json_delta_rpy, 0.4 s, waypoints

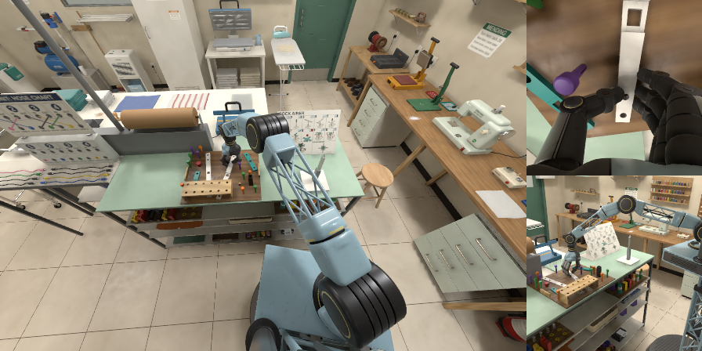R 748 537 928, 0 0 -100, 2 100 0, 17, tips 0 4 166, 30 44 179, 0 45 179, -30 45 178. Base. Camera 12 216 1848, 58 10 -81, 16 -99 0

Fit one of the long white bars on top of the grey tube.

{"arm": {"position": {"x": 17.4, "y": -3.3, "z": 7.8}, "rotation": {"roll": 0.0, "pitch": 0.0, "yaw": -0.2}, "grip": 0.01, "thumb": {"thumb_x": 0.0, "thumb_y": 16.1, "thumb_z": -12.2}, "index": {"index_x": 0.0, "index_y": -13.8, "index_z": -1.5}, "middle": {"middle_x": 0.0, "middle_y": -3.5, "middle_z": -0.4}, "ring": {"ring_x": 0.0, "ring_y": -9.1, "ring_z": -1.0}}}
